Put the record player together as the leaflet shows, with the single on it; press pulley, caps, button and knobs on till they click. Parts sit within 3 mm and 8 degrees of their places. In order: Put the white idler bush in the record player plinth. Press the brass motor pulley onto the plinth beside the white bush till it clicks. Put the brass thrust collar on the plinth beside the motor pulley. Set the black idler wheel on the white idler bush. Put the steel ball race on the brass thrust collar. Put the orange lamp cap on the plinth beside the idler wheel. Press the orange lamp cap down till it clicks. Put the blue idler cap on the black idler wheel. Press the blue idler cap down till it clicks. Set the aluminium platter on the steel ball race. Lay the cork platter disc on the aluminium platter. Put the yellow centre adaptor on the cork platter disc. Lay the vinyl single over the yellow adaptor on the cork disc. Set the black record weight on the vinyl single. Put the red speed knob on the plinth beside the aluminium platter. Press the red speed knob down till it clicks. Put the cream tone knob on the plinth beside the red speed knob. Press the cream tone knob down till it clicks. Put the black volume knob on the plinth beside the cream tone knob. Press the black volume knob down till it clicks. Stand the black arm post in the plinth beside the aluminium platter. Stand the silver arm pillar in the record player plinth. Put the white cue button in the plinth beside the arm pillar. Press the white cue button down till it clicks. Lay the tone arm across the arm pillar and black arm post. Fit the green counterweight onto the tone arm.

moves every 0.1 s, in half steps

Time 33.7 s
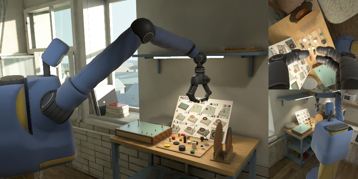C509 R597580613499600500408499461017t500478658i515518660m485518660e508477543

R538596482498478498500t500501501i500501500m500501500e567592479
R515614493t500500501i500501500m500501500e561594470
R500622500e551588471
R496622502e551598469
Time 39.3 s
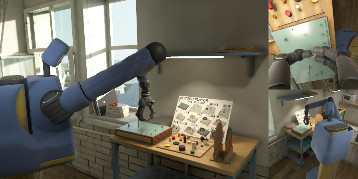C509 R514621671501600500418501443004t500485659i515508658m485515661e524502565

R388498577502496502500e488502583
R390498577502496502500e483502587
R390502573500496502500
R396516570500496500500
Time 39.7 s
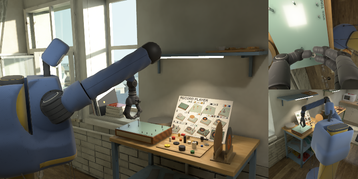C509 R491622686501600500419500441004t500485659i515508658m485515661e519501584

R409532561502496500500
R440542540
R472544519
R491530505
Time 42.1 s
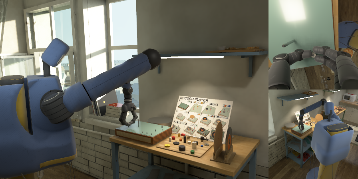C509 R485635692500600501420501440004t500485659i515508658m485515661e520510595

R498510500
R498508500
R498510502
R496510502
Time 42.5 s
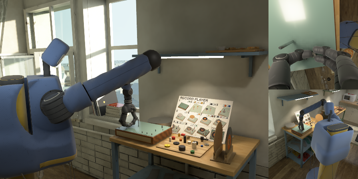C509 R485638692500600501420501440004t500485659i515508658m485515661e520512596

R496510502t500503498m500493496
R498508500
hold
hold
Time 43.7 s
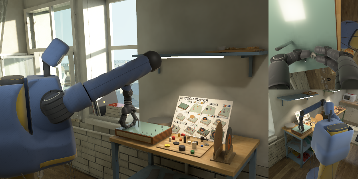C509 R485639692500600501420501440012t500481658i515512658m485518660e521513596

Rt500497500i500506501m500505500
Ri500504501
Rt500501500m500501500
R498488502t500501500m500500501
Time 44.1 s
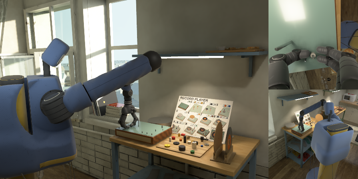C509 R485639692500600501420501440019t500479658i515518660m485522660e521513596

R498468502
R502440500m500497500
R512416497e485448474
R535406493
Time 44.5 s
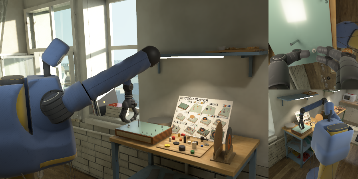C509 R487626691501600501420501440018t500479658i515519660m485520660e519506593

R565420489498502500500
R594446481498506500500
R611474479498506500500
R617492478500506500500e514504461
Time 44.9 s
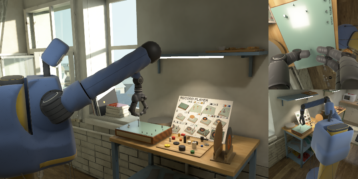C509 R504616688500600500419500442017t500479658i515519660m485519660e519501583

R617498478500506500500e511506467
R615496478500506498500
R613498477500506498500
R615498478498506498500
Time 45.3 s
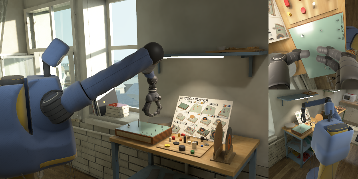C509 R533616683499600500416499446017t500479658i515519660m485519660e522502576

R617498476498506498500
R617498478500506498500e506512499
R617500476500508496500e506512503
R611510477500506496500e509522511
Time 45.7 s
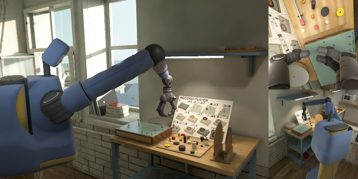C509 R558617677499600500413499450017t500479658i515519660m485519660e523504575

R603534480498506498500e514538518
R584560484e520554522
R553584491e522560516
R522588496500502496500e521558510
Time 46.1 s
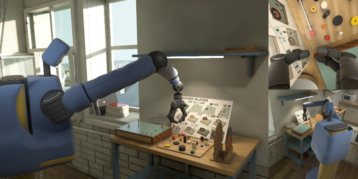C509 R573628675499600500412499452017t500479658i515519660m485519660e527513578

R504572498
R496546500
R496520502
hold
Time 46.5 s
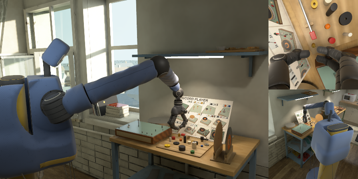C509 R574640674500600500412500453017t500479658i515519660m485519660e529520578

hold
R496518502t500502500i500498500m500498500
R496538500t500501500i500499500m500499500
R498544500t500503499i500498499m500498499
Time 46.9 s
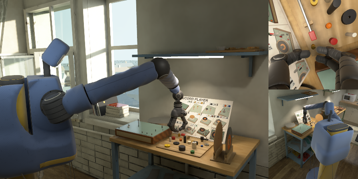C509 R574644674500600500412500453015t500480658i515518660m485518660e530522579

R498532502t500501500i500499500m500499500
R496518502t500502499m500498499
Rt500499500m500500501
Rt500502499i500498499m500498499
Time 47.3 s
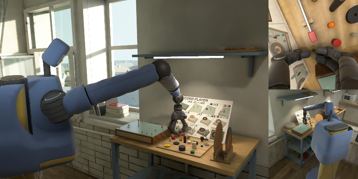C509 R574649674500600500412500453013t500481658i515517660m485517660e531525579

Rt500500501i500500501m500500501
Rt500503501i500497501m500496501
Rt500504501i500496501m500496501
Ri500495500m500495500
Rt500504500i500495500m500494500
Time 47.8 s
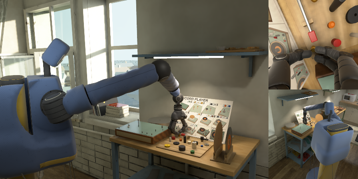C509 R574649674500600500412500453007t500485659i515514660m485514661e531525579

Rt500501500i500498500m500495500
Rt500499500m500498500
Rt500501498i500498498m500500499
Rt500503497i500496497m500499498
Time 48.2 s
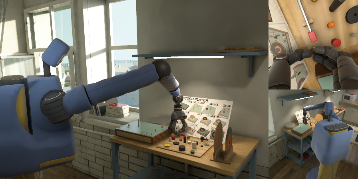C509 R574649674500600500412500453003t500485659i515512661m485509660e531525579

R498494500t500505497
R498470500
R498442502i500495498m500498499
R496408502e484452502
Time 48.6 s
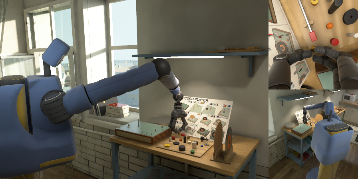C509 R575643674500600500412500453002t500486658i515513660m485508659e530522578

R492388501t500504498e478440504
R475378510e474436503
R450390519500502502500e473444505
R419420528500508502500
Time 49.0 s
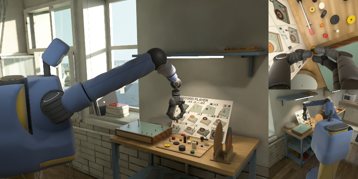C509 R569620676500600501412500453001t500486658i515513661m485507658e524508577

R394454537498512500500
R379482542498512500500e480470522
R375494544500512502500e477468528
R371498543500512502500
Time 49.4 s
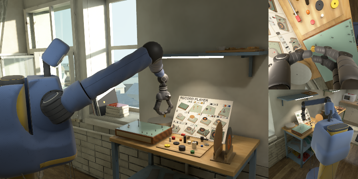C509 R546614684501600500408501461001t500486658i515513661m485507658e520500579

R373498543500512502500
R375500544500512502500
R375500544500512502500e490504539
R373498543500512502500e487502545
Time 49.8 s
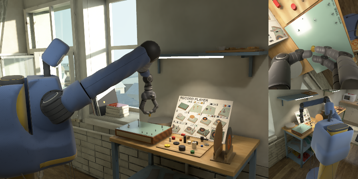C509 R523614691501600500405501469001t500486659i515513661m485507658e517499586

R373496543500512502500e487504547
R375504544500514502500e487510553
R379514542500514500500e486516557
R398540536500510500500e494532556
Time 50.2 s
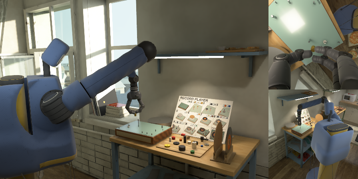C509 R494616701501600500402501479001t500486659i515513661m485507658e514500598

R421564526502506502500e503546551
R456572514
R481556506
R494530499
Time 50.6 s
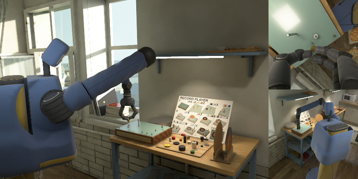C509 R483629705500600500402500482001t500486659i515513661m485507658e514508605

R496508500500500500500
hold
R498498502
hold
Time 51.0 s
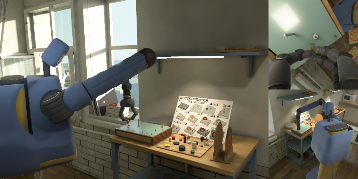C509 R483630705500600500402500482001t500486659i515513661m485507658e515509606

hold
hold
R500498500
hold
hold
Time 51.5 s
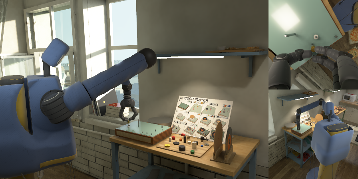C509 R483630705500600500402500482001t500486659i515513661m485507658e515509606

hold
R498500500
R500500496
R505502494
R507502493
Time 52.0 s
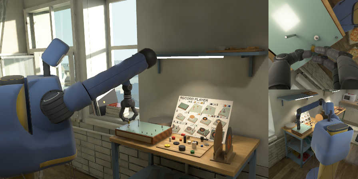C509 R484631704500600500402500482001t500486659i515513661m485507658e515510605

R505502492
R500500496
R498502500
R498504502
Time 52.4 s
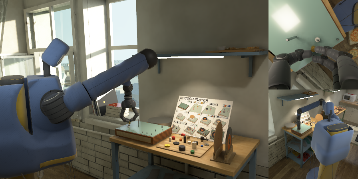C509 R485632703500600500402500482001t500486659i515513661m485507658e516510604

R498506502
R498508500
R498510500
R498510500
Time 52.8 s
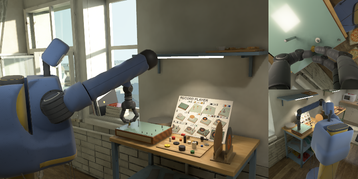C509 R485634703500600500402500482001t500486659i515513661m485507658e517511604

R498510502
R498508502
hold
R498498500
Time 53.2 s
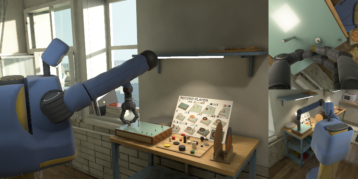C509 R485635703500600500402500482001t500486658i515513660m485507658e517512605

hold
hold
hold
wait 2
Rt500508496i500490495m500497498
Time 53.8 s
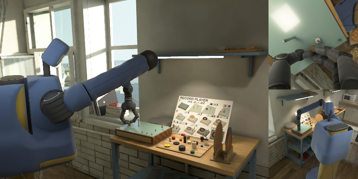C509 R485635703500600500402500482001t500486658i515513660m485507658e517512605

R498502502t500512493i500487493m500493496
R498508502t500514492i500485492m500492496
R498514500
R496520500t500514492i500483492
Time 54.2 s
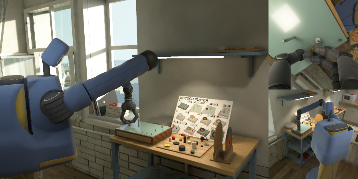C509 R485635703500600500402500482000t500487658i515514660m485501655e517513605

R496524500
R496524500t500514492i500484493
R496522500
R496510500
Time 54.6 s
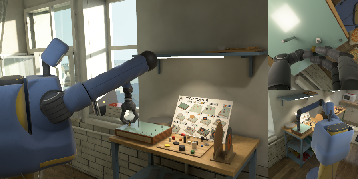C509 R485636703500600500402500482000t500488657i515515659m485501655e517513605

R496500500
R496498500
hold
hold
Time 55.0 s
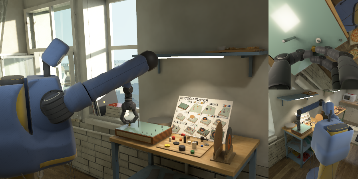C509 R485635703500600500402500482000t500488659i515514661m485501656e517513605

R496498500
Rt500514490i500483492m500497498
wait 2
Rt500509494i500489495m500498499
Rt500502499i500498499m500499500
Rt500499500i500501500m500501500
Rt500497500i500503500m500503500
Rt500496500i500505500m500504500
Rt500494500i500507500m500510501
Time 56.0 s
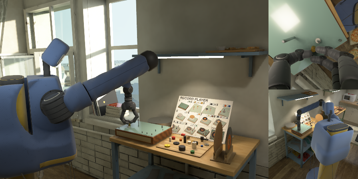C509 R485635703500600500402500482002t500485659i515516661m485503656e517513604

R498498502t500496500m500511503
Ri500500499m500510503
Ri500497500m500507503
hold
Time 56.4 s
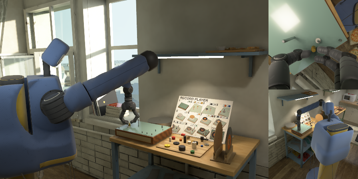C509 R485635703500600500402500482013t500482659i515520660m485514659e517513605

R498490500i500498500
R500468500
R509444495500502500500
R530426483500506500500m500501500
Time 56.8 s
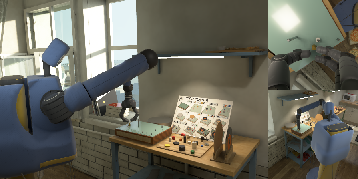C509 R486629702500600500402500482013t500481659i515517660m485516660e517510602

R556428465500510500500e496446443
R581450452500518500500e495442435
R598474444498522500500e507468432
R604490442498524500500e521498432
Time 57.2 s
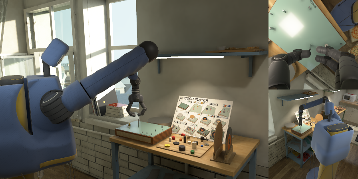C509 R502619693500600500400500494013t500481659i515517660m485517660e517500589

R607498440500524500500e525510434
R605498440500522500500
R605498438498522498500
R603498440498522498500
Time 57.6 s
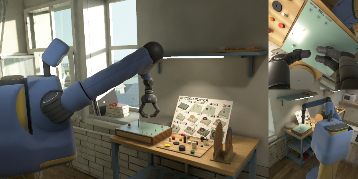C509 R525619680499600500401499511013t500481659i515517660m485517660e522502574

R604498442500524498500e515512449
R605498440500524498500
R605498440498522498500
R605498440498522498500
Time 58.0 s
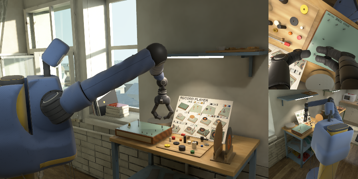C509 R548619668499600500404499527013t500481659i515517660m485517660e525504563

R605498440500522498500e511516469
R603498440500522498500e509514473
R605498440498522498500e510518481
R605500440498524498500e511522487
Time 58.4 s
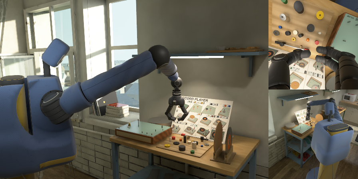C509 R571619655499600500410499543013t500481659i515517660m485517660e527507557

R600512442500524498500e513526491
R592536447500522498500e519542496
R573564459498516498500e524558504
R543588476498508498500e525566507
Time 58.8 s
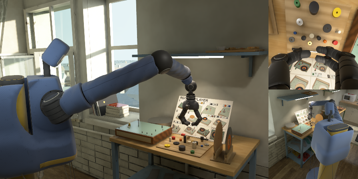C509 R591626644499600500417499556013t500481659i515517660m485517660e530514555

R517592492e526572503
R502574498
R496548500
R494520501
